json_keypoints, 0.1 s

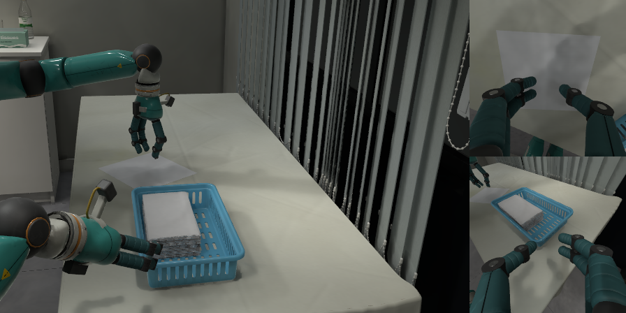R 518 -171 877, 59 60 -54, 71 -71 0, 33, tips 0 -26 145, 12 24 146, -12 24 146. L 584 402 810, 0 0 -100, 53 -85 0, 36, tips 0 27 145, 12 -26 146, -12 -26 147. Camera 485 -872 1315, 23 90 -38, 97 -23 4
{"right": {"points": [446.5, -243.2, 941.8, 499.0, -152.5, 877.4, 536.8, -190.3, 877.2], "thumb": [0.0, -26.0, 145.0], "index": [11.5, 24.5, 146.1], "middle": [-11.5, 24.5, 146.2]}, "left": {"points": [583.7, 401.7, 929.6, 598.2, 378.0, 809.6, 568.9, 425.2, 809.6], "thumb": [0.0, 26.8, 145.5], "index": [11.5, -25.8, 146.4], "middle": [-11.5, -25.8, 146.8]}}

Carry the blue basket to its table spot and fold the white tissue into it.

{"right": {"points": [446.4, -243.1, 941.5, 498.9, -152.4, 877.1, 536.7, -190.2, 877.0], "thumb": [0.0, -25.6, 144.8], "index": [11.5, 24.4, 146.1], "middle": [-11.5, 24.1, 146.1]}, "left": {"points": [581.4, 400.0, 911.6, 596.0, 376.2, 791.6, 566.6, 423.5, 791.6], "thumb": [0.0, 26.9, 145.4], "index": [11.5, -25.1, 146.3], "middle": [-11.5, -26.0, 146.7]}}
